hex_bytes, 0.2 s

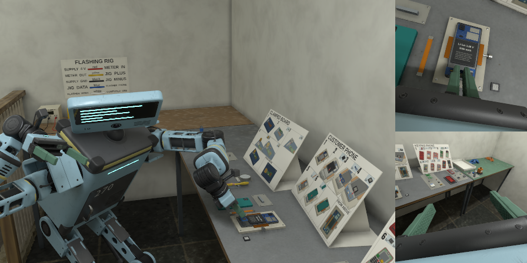R -364 369 971, 82 30 -48, -38 -35 -86, 110. L 142 691 1233, 60 79 13, 20 1 -98, 7. Base. Camera 1540, -1 29 96, 100 3 0

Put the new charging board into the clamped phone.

8008008008008008000007B081083F800800800FEF800800800
